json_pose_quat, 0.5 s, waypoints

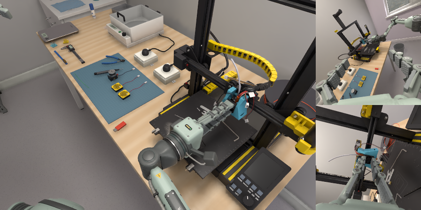R 542 -477 197, 81 -58 0, 0 0 -100, 18. L 477 94 385, 2 -97 -25, -97 4 -25, 116. Camera 167 -421 599, 64 22 -74, 29 -96 -4
{"right": {"position": [0.542, -0.477, 0.197], "rotation": [0.323, -0.324, 0.628, -0.629], "gripper": 0.018}, "left": {"position": [0.477, 0.094, 0.385], "rotation": [0.367, 0.489, -0.622, 0.490], "gripper": 0.116}}

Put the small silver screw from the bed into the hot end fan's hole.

{"right": {"position": [0.536, -0.462, 0.195], "rotation": [0.315, -0.356, 0.611, -0.632]}, "left": {"position": [0.478, 0.094, 0.385]}}
